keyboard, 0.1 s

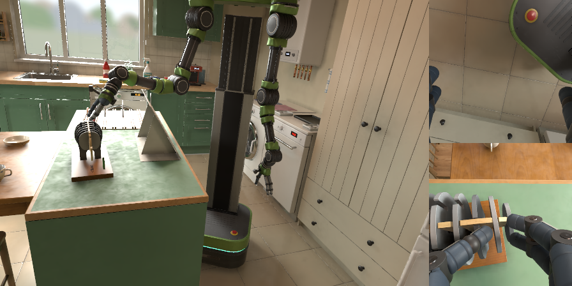R -543 375 1238, -56 82 -11, -36 -12 92, 16, tips 0 -17 145, 12 15 147, -12 16 147. L 374 798 1473, 4 100 -9, -39 10 91, 126, tips 0 75 145, 12 -74 147, -12 -74 147. Base. Camera 1427, 3 34 94, 100 -9 0

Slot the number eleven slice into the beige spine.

R> a1 r4 w1 z5
